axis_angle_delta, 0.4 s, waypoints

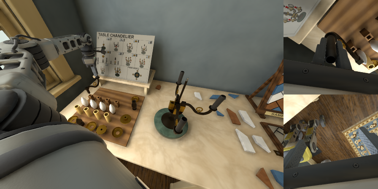R 251 -390 441, 0 0 -100, 0 -100 0, 110. L 379 645 167, -2 0 -100, -64 -77 2, 19. Base. Head 36 44. Camera 106 49 512, 58 43 -69, 59 -80 0

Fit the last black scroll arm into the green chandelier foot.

right position: 0.0 0.0 0.0
left position: 0.1 -14.0 6.3; rotation: 0.00 -0.01 1.00 26.1; gripper: 0.0
